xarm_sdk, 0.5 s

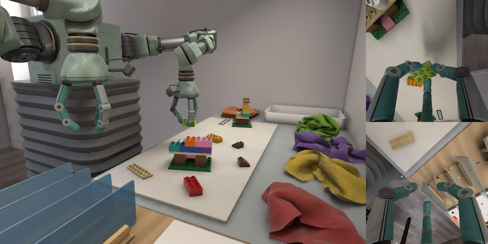R 352 -260 190, 0 0 -100, 33 -94 0, 47, tips 0 -31 147, 27 16 147, -27 16 147. L 373 166 109, 1 1 -100, -96 -28 -1, 29, tips 0 20 145, 20 -11 146, -21 -11 146. Base. Camera 758 -608 317, -45 86 -24, 89 46 0
right.set_servo_cartesian([351.8, -260.3, 190.4, 179.9, 0.3, 19.5])
right.set_gripper_position(280)
right.move_thumb(0.0, -31.2, 146.5)
right.move_index(27.4, 15.7, 146.7)
right.move_middle(-27.2, 15.6, 146.7)
left.set_servo_cartesian([372.9, 165.7, 109.3, -179.4, 0.2, -73.5])
left.set_gripper_position(171)
left.move_thumb(0.0, 19.6, 144.7)
left.move_index(20.4, -10.6, 145.9)
left.move_middle(-21.5, -11.2, 145.7)
base.move(0.0, 0.0, 0.0)

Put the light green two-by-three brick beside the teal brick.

right.set_servo_cartesian([351.9, -260.9, 190.1, 180.0, 0.2, 19.5])
right.set_gripper_position(277)
right.move_thumb(0.0, -31.1, 146.4)
right.move_index(27.2, 15.5, 146.8)
right.move_middle(-27.4, 15.5, 146.7)
left.set_servo_cartesian([406.8, 42.2, 129.0, -179.0, 0.1, -72.2])
left.set_gripper_position(81)
left.move_thumb(0.0, 8.2, 139.2)
left.move_index(0.4, -1.6, 135.8)
left.move_middle(-1.8, -2.0, 135.9)
base.move(0.0, -0.1, 0.0)
